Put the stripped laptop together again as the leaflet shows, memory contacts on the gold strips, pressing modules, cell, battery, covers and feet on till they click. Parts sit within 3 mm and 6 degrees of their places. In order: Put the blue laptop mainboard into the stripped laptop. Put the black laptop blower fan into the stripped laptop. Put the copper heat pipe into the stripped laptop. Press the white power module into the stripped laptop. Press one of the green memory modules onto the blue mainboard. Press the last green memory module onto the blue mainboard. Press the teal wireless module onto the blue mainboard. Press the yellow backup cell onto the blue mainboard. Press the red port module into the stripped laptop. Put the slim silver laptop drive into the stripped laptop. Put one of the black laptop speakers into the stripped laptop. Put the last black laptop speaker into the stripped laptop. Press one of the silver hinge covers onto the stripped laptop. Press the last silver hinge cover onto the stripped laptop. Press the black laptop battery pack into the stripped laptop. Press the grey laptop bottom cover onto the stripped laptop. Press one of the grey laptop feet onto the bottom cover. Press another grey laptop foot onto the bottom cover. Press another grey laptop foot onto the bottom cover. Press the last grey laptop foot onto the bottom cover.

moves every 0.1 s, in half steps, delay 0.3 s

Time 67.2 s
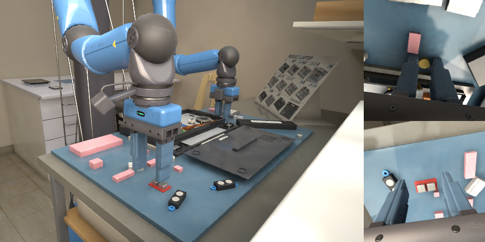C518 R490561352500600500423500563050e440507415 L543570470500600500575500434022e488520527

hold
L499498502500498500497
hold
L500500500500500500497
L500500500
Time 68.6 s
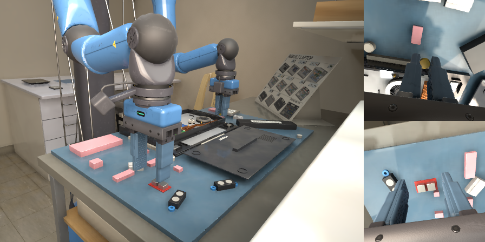C518 R490561352500600500423500563050e440507415 L542563469501600500576500435015e488520527

L403500422499488502500
L401500422499488502500
L401500422499488502500
L399500421498488501500
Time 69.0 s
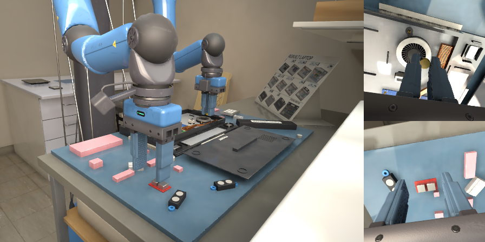C518 R490561352500600500423500563050e440507415 L526561456501600500580500440015e487520525

L399500421498488501500
L401500422499488502500
L407500428499488502500
L421500438499490502500
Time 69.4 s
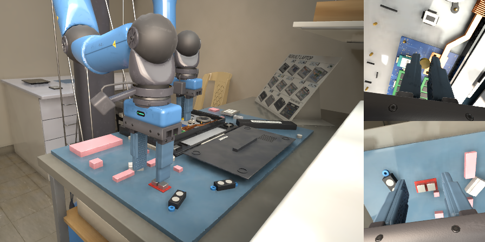C518 R490561352500600500423500563050e440507415 L504561439501600500585499447015e487519517

L443500453499492502500
L468500474
L486500490
hold
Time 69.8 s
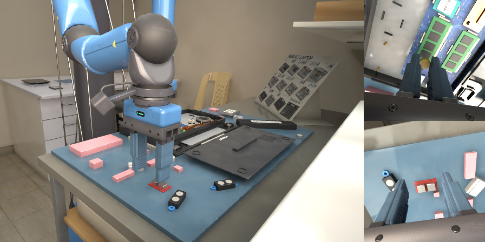C518 R490561352500600500423500563050e440507415 L486561424500600501589500454015e484516504

L500498500
hold
hold
hold
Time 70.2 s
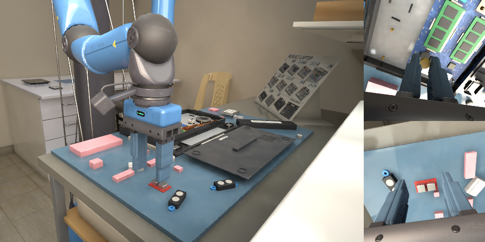C518 R490561352500600500423500563050e440507415 L483561422500600500590500456015e483515501

R508500509500500500492 L500502500
R514500515 L502504501
R518502518 L502508501
R516506517 L502512501
R507516511 L500514500
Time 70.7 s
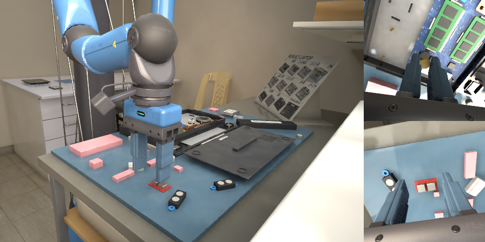C518 R491561353500600500423500563050e440507415 L483561422500600500590500456015e483515500

R501526502 L500514500
R500532500 L499512502
R500530500 L499510502
R499520502 L500508500
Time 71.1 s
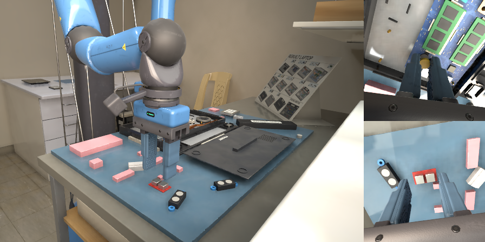C518 R494563356500600500423500563042e441507417 L483564422500600500590500456015e483515501

R500508500
R500504500
L500506500
hold
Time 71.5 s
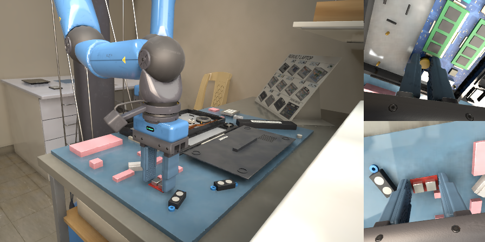C518 R493569356500600500423500563042e441507417 L483566422500600500590500456015e483515501

hold
L500502500
L500496500
L500486500
L500476500
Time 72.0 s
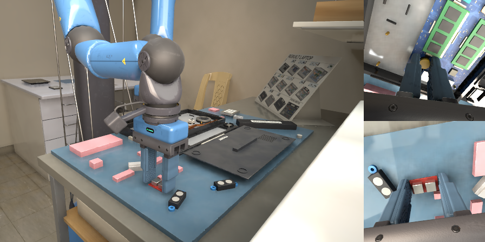C518 R493569356500600500423500563042e441508417 L483566422500600500590500456015e483515501

L500478500
L500486500
L500492500
hold
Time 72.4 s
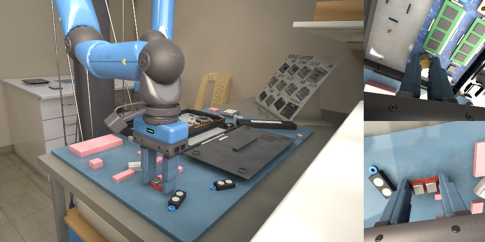C518 R494569356500600500423500563042e441508417 L483563422500600500590500456015e483515501

hold
hold
L499502502
L499504502
L499510502
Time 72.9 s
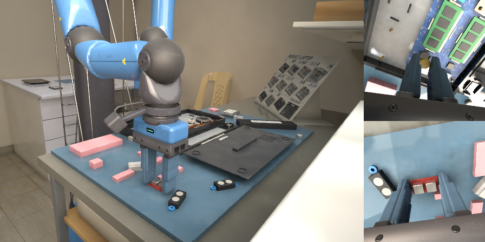C518 R494569356500600500423500563042e441508417 L483561422500600500590500456015e483515500

L500512500
L500512500
L500512500
L499512502
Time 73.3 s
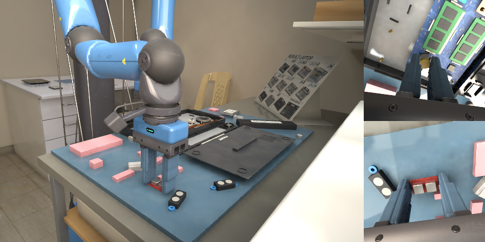C518 R493569356500600500423500563042e441508417 L483563422500600500590500456015e483515501

L499510502
L500508500
hold
L500502500498500499500
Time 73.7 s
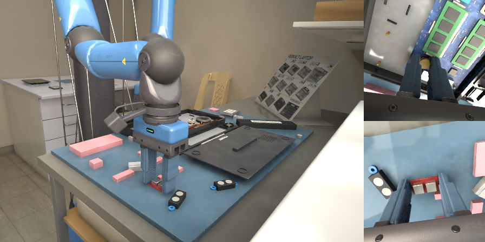C518 R494569356500600500423500563042e441508417 L483565422500600500590500456015e483515501

hold
hold
L500502500500500500510
L500502500502500501507
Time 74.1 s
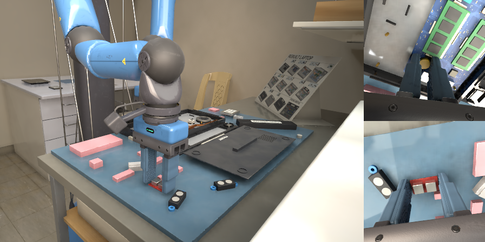C518 R493569356500600500423500563042e441508417 L483566422500600500590500456015e483515502

hold
L500502500500500500500
L500500500
L500496500
L500492500
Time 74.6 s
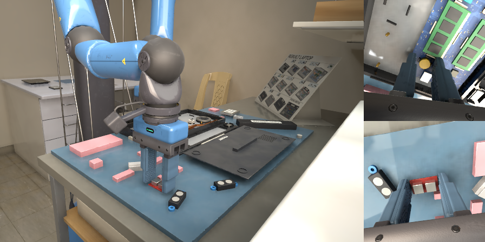C518 R493569356500600500423500563042e441508417 L483566422500600500590500456025e483515501

L500492500
L500494500
hold
hold
